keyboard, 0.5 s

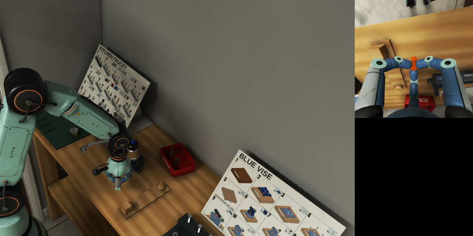R -115 1060 862, 0 100 0, -8 0 100, 10, tips 0 -13 132, 12 6 132, -11 6 132. Base. Camera 1125, 7 63 77, 99 -11 0

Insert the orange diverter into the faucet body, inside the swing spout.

> a9 r89 w68 q3 x10
